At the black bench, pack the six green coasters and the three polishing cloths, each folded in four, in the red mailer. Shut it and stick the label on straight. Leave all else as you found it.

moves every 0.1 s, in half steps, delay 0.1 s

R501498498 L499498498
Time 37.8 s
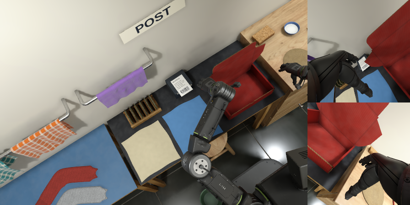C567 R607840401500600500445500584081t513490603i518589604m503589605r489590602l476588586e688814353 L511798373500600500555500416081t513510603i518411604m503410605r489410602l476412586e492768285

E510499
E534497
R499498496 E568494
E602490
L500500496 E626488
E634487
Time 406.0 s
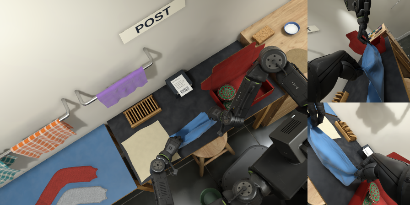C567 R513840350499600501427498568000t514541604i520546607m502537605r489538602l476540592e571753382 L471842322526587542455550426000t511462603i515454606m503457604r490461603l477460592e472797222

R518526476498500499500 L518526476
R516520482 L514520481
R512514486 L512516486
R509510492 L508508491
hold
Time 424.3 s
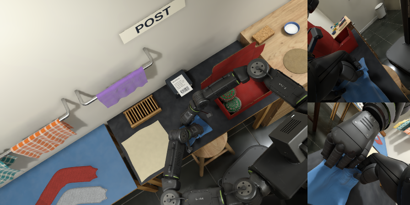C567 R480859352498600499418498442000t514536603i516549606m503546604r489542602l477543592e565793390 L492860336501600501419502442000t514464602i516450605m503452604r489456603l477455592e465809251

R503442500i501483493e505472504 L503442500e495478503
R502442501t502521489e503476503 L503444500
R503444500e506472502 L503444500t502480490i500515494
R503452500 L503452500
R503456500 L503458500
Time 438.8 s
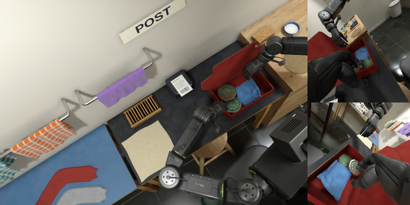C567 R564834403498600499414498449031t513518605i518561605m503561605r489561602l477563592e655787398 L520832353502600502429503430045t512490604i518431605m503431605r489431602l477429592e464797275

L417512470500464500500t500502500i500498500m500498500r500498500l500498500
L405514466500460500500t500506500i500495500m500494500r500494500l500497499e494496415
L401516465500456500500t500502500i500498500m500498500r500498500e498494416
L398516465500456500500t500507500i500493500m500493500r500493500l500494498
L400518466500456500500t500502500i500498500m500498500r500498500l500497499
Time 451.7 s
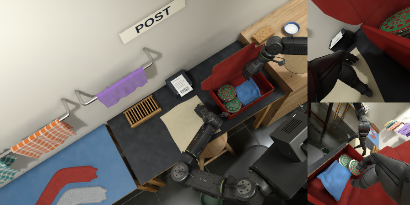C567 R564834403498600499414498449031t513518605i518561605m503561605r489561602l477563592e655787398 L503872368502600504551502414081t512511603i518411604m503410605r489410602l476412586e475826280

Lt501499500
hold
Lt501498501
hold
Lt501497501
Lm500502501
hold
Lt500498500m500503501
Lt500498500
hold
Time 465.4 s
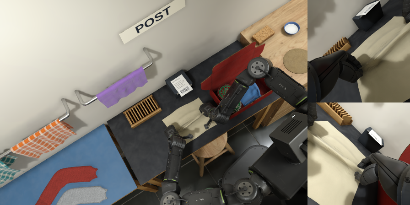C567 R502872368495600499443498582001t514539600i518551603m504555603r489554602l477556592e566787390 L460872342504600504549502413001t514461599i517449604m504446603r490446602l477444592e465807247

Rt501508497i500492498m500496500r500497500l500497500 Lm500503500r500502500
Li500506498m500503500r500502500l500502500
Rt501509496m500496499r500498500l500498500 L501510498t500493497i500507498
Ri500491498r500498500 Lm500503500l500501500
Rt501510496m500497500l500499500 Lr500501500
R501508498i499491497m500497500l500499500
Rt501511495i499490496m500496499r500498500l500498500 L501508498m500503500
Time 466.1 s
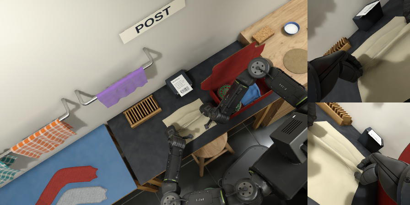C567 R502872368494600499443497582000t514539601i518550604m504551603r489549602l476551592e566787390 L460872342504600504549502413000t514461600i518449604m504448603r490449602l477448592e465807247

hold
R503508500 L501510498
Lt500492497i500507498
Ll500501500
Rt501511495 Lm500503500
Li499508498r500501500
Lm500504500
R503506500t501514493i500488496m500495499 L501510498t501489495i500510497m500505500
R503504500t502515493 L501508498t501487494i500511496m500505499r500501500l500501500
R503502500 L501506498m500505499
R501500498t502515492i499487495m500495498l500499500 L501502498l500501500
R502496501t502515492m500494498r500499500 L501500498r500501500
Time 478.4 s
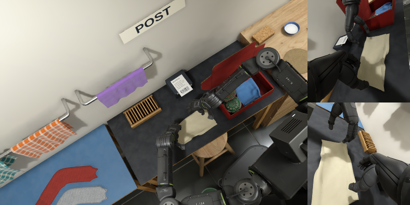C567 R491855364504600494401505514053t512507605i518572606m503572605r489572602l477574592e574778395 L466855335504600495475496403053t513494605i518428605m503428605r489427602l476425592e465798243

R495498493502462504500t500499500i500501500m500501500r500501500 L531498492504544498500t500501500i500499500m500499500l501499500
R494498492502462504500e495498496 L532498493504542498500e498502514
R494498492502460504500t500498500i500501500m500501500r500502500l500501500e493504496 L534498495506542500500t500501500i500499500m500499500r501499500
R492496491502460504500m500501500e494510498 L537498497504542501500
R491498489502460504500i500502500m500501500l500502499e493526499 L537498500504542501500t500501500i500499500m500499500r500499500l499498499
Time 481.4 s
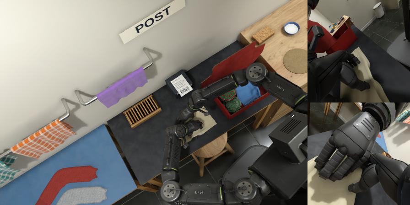C567 R477871359499600499414499450059t512504605i518575606m503575605r489575602l477574592e565801388 L487871343502600502417502445059t513497605i518425605m503424605r490424602l477426592e465811260

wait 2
R503500500
R503502500 L503502500
L503506500
R503502500 L503508500
R503502500i500501500 L503510500
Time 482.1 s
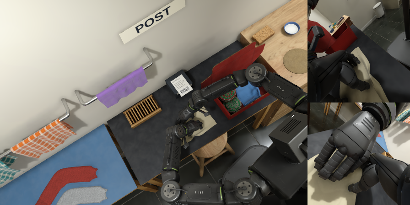C567 R477871359499600499414499450059t512504605i518575606m503576605r489575602l477574592e565802388 L488871343502600502417502445060t513497605i518425605m503424605r490424602l477426592e465811260

R503504500
Rt500499500i499501500
R502506501 L500508500t500499500
Ri500501499
Rt501499499
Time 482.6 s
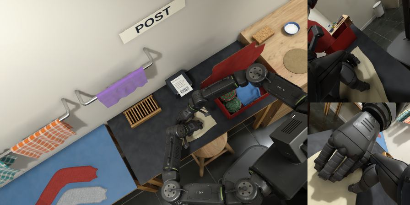C567 R477871358499600499414499450059t512504605i517575606m503576605r489575602l477574592e565802388 L488872343501600502417501445060t513498604i518425605m503424605r490424602l477426592e465812260

Rt501501500i500499500m500497500r500497500l500499500 Lt500497500i500502500m500503500r500503500l499500500
Rt501503500i500496500m500498500r500494500l500497500 Lt500494500m500501500r500506500l500502500
Rt501513500i500491500m500495500r500493500l500496500 Lt500485500i499507500m500504500l500502500
Rt501522499i500487500m500493500l499499499 L501506498t501476498i499511499m500506499r500504500l500501499
R503504500t502525497i500487499m500492499r500497500l499500498 Lt501474497i500512499m500507499l499500499
Rt502522496i500487499m500491499r500494500l499497498 Lt502477496i500512499m500509499r500506500l499503498
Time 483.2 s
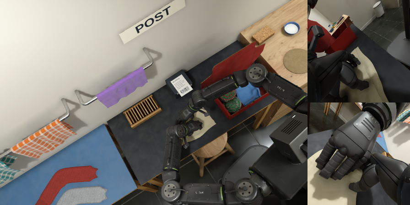C567 R477871359499600499414499450045t512512605i518568605m503571605r489569602l478567594e565802388 L487872343501600502417501445047t512490604i517431605m503429605r490430602l478431593e465812260

Rt501512497i500489499m500491500r500491500l499493498 L503506500t501485497i500510499m500509500r500509500l499506498
Rt500502500i500493500r500490500l500492499 L501506498t500495499m500508500r500510500l499507498
Rt499497501m500495500r500492500l500493500 L501506498i500506499m500506500r500508500l500506499
R503504503t499496501m500496500r500494500l500494500 Lt500503501i500503500r500506500l500506500
Rt499496501r500496500l500495500 Lt500505502i500501501m500502501r500504500
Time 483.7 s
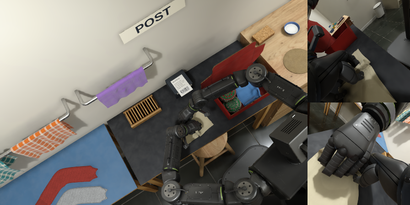C567 R477872358499600499414498450015t514530602i518555604m503560604r489557602l477559592e565803388 L488872343502600502417503445013t514468601i517444604m503441604r490442602l477440592e465812260

R503506503t499496502m500498501r500497500 L500508500t500506502i500500501r500503500l500503500
Rt500498501 Lt500503502i500501501m500501501r500502500l500502500
Rt500504499i500497500m500497500r500498500l500499500 Lt500497500i500504500m500503500r500502500l500502500
R502506501t501508498i500495499m500496499l500498500 L498508499t500493498i500505499m500504499r500502500l500502500
Rt501514495i500492498m500494499r500498500 Lt501486495i500509498m500506499r500502500l500502500
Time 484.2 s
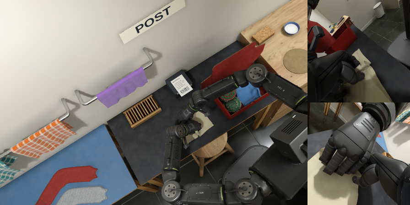C567 R477872358499600499414498450016t513527603i518554604m503557605r489552602l477554592e565803388 L488872343502600503417503445013t514470603i517445605m503443605r490447602l477445592e465812260

Rt501514495i500491498m500495499 Lt501487495i500509498m500506499r500502500l500502500
Rt501512495m500495499r500498500l500499500 Lt501490496i500508498r500503500l500502500
Ri499492498m501495499l500498500 Lt501490496m500504499l500502500
Rt501511496r500498500l500498500 Li500508498m501505499r500503500l500502500
Rm500495499l500498500 Lt501489496l500502500
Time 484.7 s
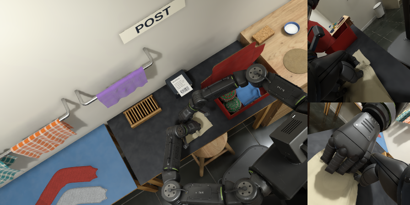C567 R477872358499600499414498450004t514534601i518549604m503553604r489549602l477551592e565803388 L488872343502600503417503445002t513464601i517450604m503448604r490450602l477448592e465812260

Rt501512495i500491497m500495499r500498500l500498500 Li500509497l500502500
Rt501512495m500494499 Lt501488495i499510497m500505499r500502500l500502500
Rr500498500 Lr500503500l500502500
Rt501513495i499490497l500499500
L500510497t501487494i500510496m500506498
Rm500494498l500499500 Li500511496r500502499l500501500
R503508503t501514494i500489496r500499500l500499500
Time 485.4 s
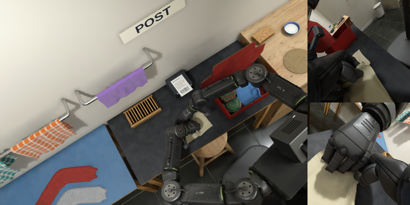C567 R477872358499600499414498450003t514535602i517549605m503551605r489546602l477547592e565803388 L488872343502600503417503445001t513464602i517450605m503450604r489453603l476452592e465812260

Rl500499500
Rt501516493i499488496m501493498 Lt502484493i500512496
R503506503t501518492i499487495 L501508498t502483492m501506498
R503504503m500492497r500499500l500499500 L501506498
R503502503t502519491i499486495 L501504498t502482492i500513495m500507498r500502500l500501500
R503498500m500492497 L500500497
R503494500r500499500 L501496498t502482491i499514495m500507497r500503499l501502500
R502490501m501492497l500499500 L501490498t502481491m501508497
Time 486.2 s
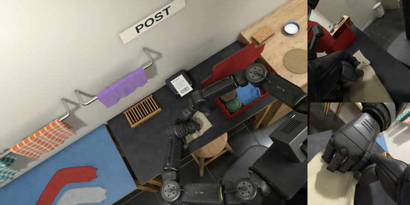C567 R477871358499600499414499450002t514535602i516549605m503549605r489544602l477546592e565802388 L488872343502600502417503445000t514463602i518450605m503451605r489453603l476453592e465812260

R503482503i501485494r500499500 L503484500r500503499
R504476501t502520490 L504476498t502481490i499515494l500501500
R504468498l500499500 L505468497t502480490m500507497r501503500l500502500
R504462498t501521490i497486494m500494498r500499500 L504462495
R504454495 L504456495
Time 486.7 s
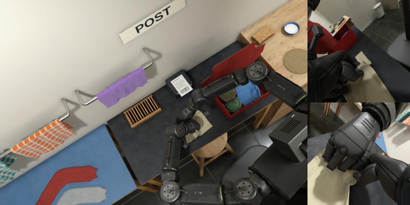C567 R477867359499600499414499450001t516534603i520548605m504547604r489543602l476545592e565800389 L488867343501600502417502445000t514464603i517450605m504452605r489455603l477455592e465810259

R505450497 L504452495r500502499
R505446497t501521490i498485494l501499500e503462505 L507448495
R507444495r500499500e503464505 L507444495
R505442494m500493498e503462505 L508442494
R507442492m500493497 L507442492
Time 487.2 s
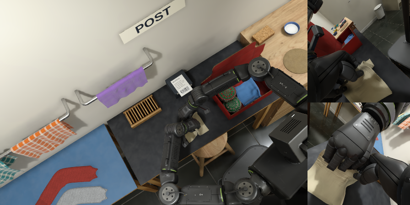C567 R478856358499600499414499450000t515535603i518548606m503547605r489542602l477543592e566793391 L488857342501600502417502445000t514464603i517450605m504453605r489456603l477456592e464806257

R508442494t501522489i498484493 L507442492i500516494
R508446494l500499500 L507446492
R507452495 L508454494e497478497
R507460495 L508460494i497515494m500507497e497478500
R505468497 L507468495
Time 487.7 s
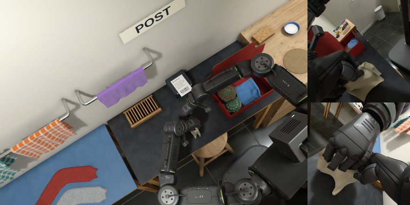C567 R479845356499600499414499450000t514535603i514548605m503546604r489541602l477543592e568786392 L489845341501600502417502445000t515464603i520451606m504453605r489456603l477456592e463802256

R505476497 L505476494
hold
R504492498
Li500516494
hold
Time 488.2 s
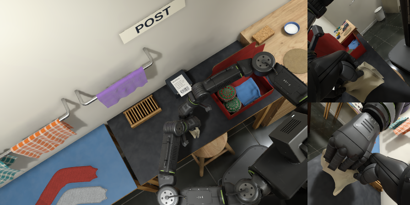C567 R479841355499600499414499450000t514535603i514548605m503546604r489541602l477542592e568783392 L489841340502600502417502445000t513464603i516451606m503453605r489456603l477456592e463799255

Lt502479490m501507497
Lt502478489i500516493r500502500l500501500
hold
hold
hold
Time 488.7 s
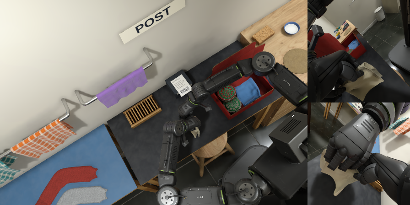C567 R480841355499600499414499450000t514535603i514548605m503546604r489541602l477542592e569783392 L489841340502600502417502445000t514464603i517451606m504453605r489456603l477456592e463799255

hold
hold
hold
hold
hold
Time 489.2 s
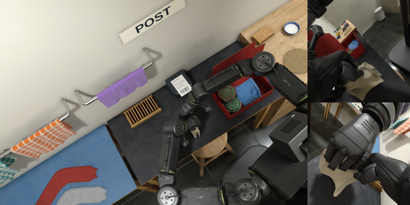C567 R480841355499600499414499450000t514535603i514548605m503546604r489541602l477542592e568783392 L489841340502600502417502445000t514464603i517451606m504453605r489457603l477456592e463799255

hold
hold
hold
hold
hold
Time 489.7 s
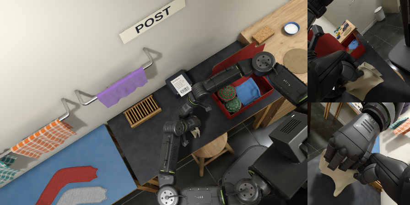C567 R479841355499600499414499450000t514535603i514548605m503546604r489541602l477542592e568783392 L489841340502600502417502445000t514464603i517451606m504453605r489457603l477456592e463799255

hold
hold
hold
hold
R509498505502500501500 L512498505
R518498510 L519496511
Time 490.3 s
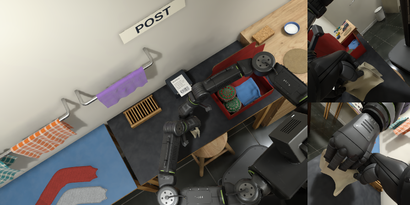C567 R480841355499600499414499450000t514535603i514548605m503546604r489542602l477542592e568783392 L489841340502600502417502445000t514464603i517451606m504453605r489457603l477456592e463799255

R528496519503502503500 L528496516502502501500
R534496524 L534496522503502503500
R540496527503502503500 L538496523503502503500
R542496528503500503500e540490524 L542494525503502503500
R543496530505500504500e538490523 L543494527503502503500
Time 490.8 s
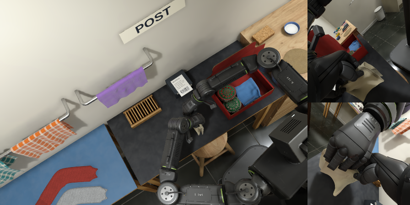C567 R485841359498600501413498450000t514535603i514548605m503546604r489541602l477542592e574781395 L494841344501600503416502446000t514464603i517451606m504453605r489457603l477456592e463799259

R542496531e540488521 L542494528503502503500
R542498531503500503500e540496521 L542494528503502503500
R542496528503502503500e541494520 L543494527503502503500
R542496528503502503500e540496518 L542496525505502504500
R542496528503502503500 L542496525
